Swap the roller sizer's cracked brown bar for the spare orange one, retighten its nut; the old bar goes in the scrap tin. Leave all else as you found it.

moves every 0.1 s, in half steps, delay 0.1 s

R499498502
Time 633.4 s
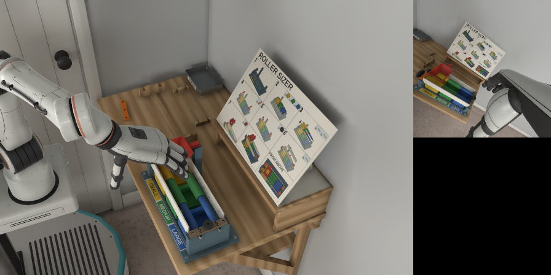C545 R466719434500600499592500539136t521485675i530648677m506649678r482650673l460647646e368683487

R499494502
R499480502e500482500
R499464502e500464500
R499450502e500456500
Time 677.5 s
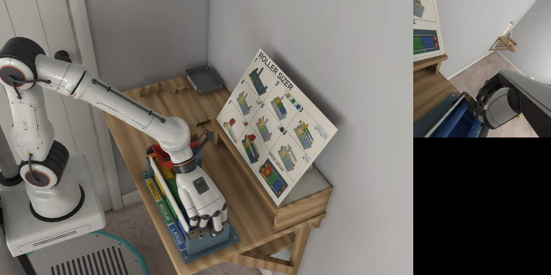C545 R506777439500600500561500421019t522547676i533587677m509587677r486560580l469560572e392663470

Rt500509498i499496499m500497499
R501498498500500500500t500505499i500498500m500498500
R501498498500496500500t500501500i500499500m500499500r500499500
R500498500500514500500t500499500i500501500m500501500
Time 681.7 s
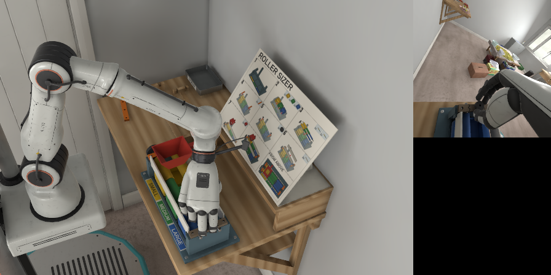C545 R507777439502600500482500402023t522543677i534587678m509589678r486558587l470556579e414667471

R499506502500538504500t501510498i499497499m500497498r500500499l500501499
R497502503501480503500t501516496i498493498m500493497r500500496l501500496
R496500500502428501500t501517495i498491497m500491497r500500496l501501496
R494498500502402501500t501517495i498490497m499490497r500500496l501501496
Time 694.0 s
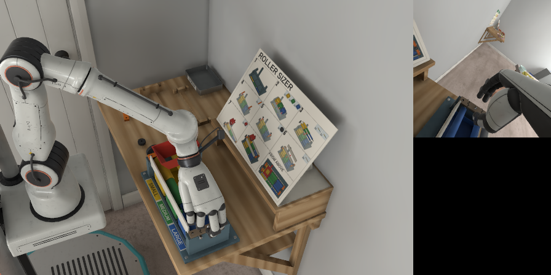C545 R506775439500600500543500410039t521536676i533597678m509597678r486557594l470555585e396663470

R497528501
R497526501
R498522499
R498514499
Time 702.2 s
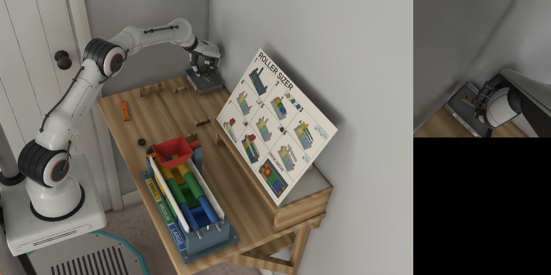C545 R502796643500600500582500557014t520548676i533583678m509584678r486562580l469560572e425703535

R501496498
R502494496
Rt502516495
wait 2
R498500499
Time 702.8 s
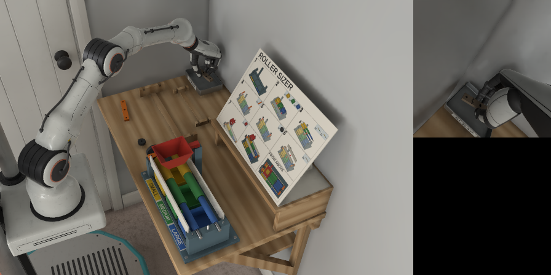C545 R502796643500600501582500557014t521548676i533583678m509584678r486562580l469560572e425703534

R496504498
R494506498
R493506497
R493506497
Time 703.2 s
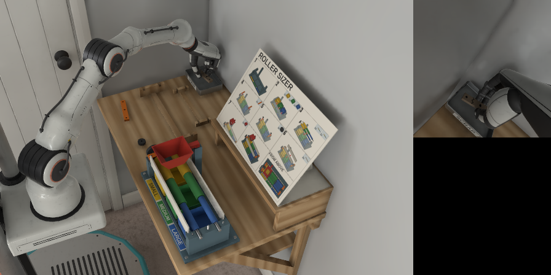C545 R502797643500600500582500557014t521548676i533583678m509584678r486562580l469560572e425704535

R493508497
R495508496
R499506497
R501506498
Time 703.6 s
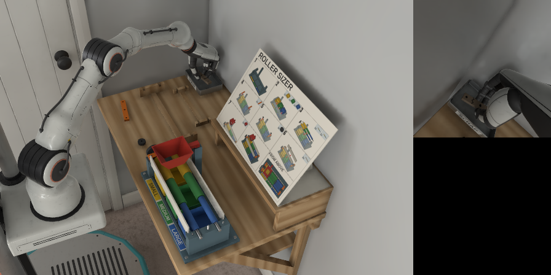C545 R500799643500600500582500557014t521548676i533583678m509584678r486562580l469560572e425704535

R499506497
R499508497
R499506497
R499506497
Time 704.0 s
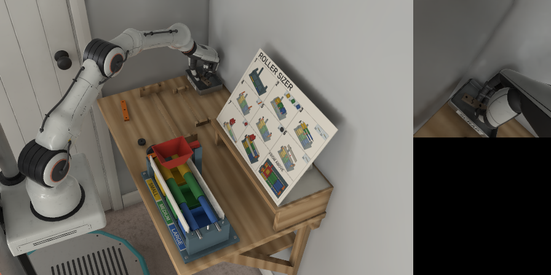C545 R501801643500600500582500557014t521548676i533583678m509584678r486562580l469560572e425704535

R499506497
R499506497
R499506497
R499506497
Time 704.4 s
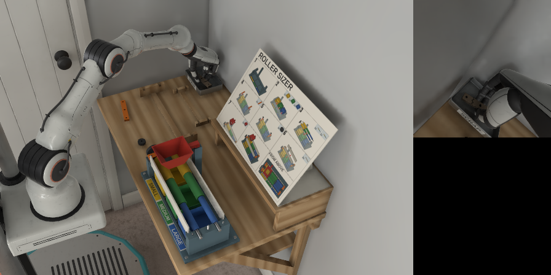C545 R501803643500600500582500557014t521548676i533583678m509584678r486562580l469560572e425705536

R498508499
R498506499
R499496497
Rt503517495
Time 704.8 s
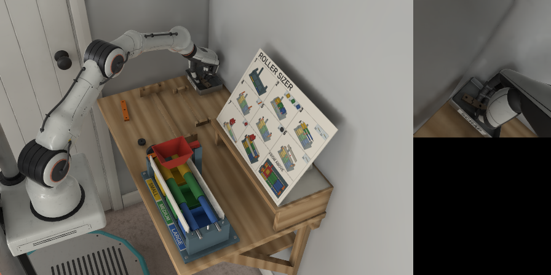C545 R501804643500600501582499557014t520547676i533582678m509583678r486562580l469560572e426706536

hold
hold
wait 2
Rt501509497i499495498m500495498
Rt500501500i500499500m500499500
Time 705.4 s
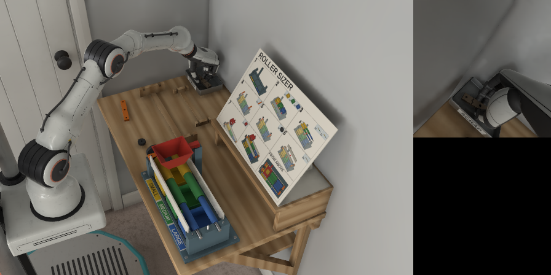C545 R501804643500600500582500557015t521547676i533583678m509583678r486562580l469560572e426705536

Rt500499500i500501500m500501500
Rt500499500i500502500m500502500
Rt500499500i500502500m500503500
Rt500498500i500503500m500503500
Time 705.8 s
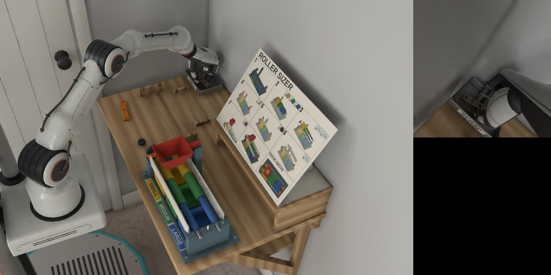C545 R501804643500600501582500557018t521545676i533584678m509585678r486562580l469560572e426705536

Rt500496500i500504500m500504500
Rt500498500i500504500m500504500r500499501l500499501
Ri500504500m500503500r500497506l501497504
Rr500496508l501496506
